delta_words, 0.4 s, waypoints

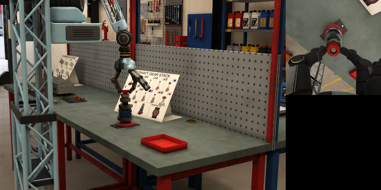R -96 340 2134, 0 100 0, 98 0 -19, 36, tips 0 -31 176, 30 124 157, 0 28 178, -30 124 157. Camera 544, 0 17 99, 100 -1 0

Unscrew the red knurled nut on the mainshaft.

R right 1 cw 13 close 20t500523492i500494506m500465485r500494505
